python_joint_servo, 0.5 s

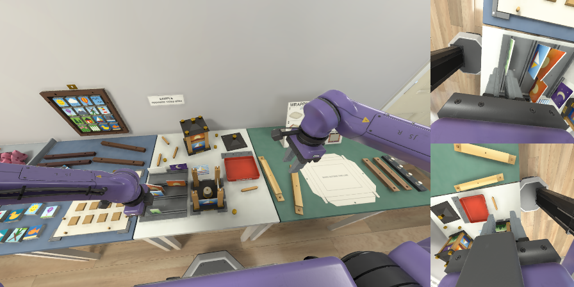R joints 154 76 44 130 72 116 -80, 369 -289 302, 0 0 -100, -100 -1 0, 34. L joints 144 42 16 137 -69 -50 -12, 344 230 114, 0 -1 -100, 100 -3 0, 17. Torso joints 786. Base. Camera 128 -8 701, 67 -8 -74, -11 -99 0
right.servo_j([2.680, 1.322, 0.770, 2.264, 1.254, 2.025, -1.404])
right.gripper.move(0.034)
left.servo_j([2.506, 0.730, 0.284, 2.397, -1.197, -0.878, -0.205])
left.gripper.move(0.017)
torso.move(0.786)
base.move(0.000, 0.000, 0.000)

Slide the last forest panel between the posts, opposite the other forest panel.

right.servo_j([2.679, 1.321, 0.771, 2.264, 1.254, 2.025, -1.403])
left.servo_j([2.500, 0.739, 0.260, 2.385, -1.214, -0.872, -0.208])
